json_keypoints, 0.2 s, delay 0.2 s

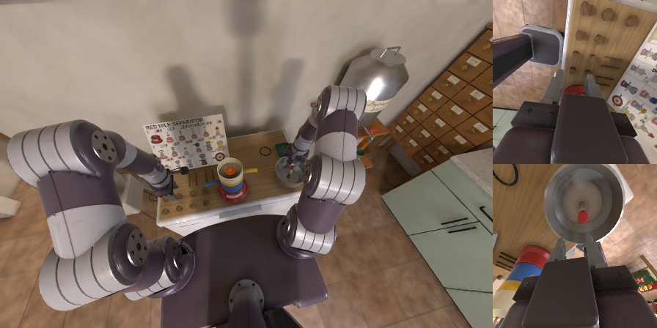R 397 -329 191, 2 7 -100, -61 -79 -7, 40. L 343 228 235, 0 0 -100, 100 1 0, 44. Base. Camera 10 -16 894, 52 -12 -84, -22 -98 0
{"right": {"points": [394.2, -337.3, 310.2, 414.8, -305.3, 192.5, 378.3, -352.5, 188.5]}, "left": {"points": [342.2, 227.4, 355.5, 374.7, 227.8, 235.6, 310.7, 227.4, 235.4]}, "base": [0.0, 0.0, 0.000]}

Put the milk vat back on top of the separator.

{"right": {"points": [391.3, -435.1, 280.2, 401.1, -395.8, 163.3, 384.8, -453.1, 158.0]}, "left": {"points": [342.3, 227.0, 355.5, 374.8, 227.4, 235.7, 310.8, 227.1, 235.4]}, "base": [0.0, -0.1, 0.000]}
